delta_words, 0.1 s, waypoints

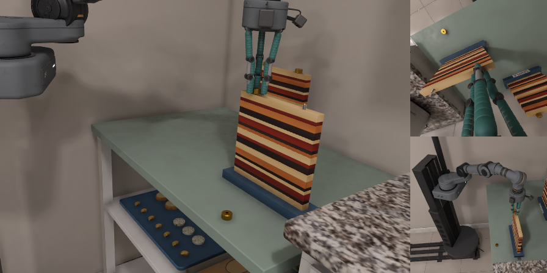R 136 180 874, 0 100 0, -81 0 59, 23. Base. Camera 442, 2 34 94, 100 -5 0

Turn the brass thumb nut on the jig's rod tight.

R up 1 cw 15 close 2 B500500500
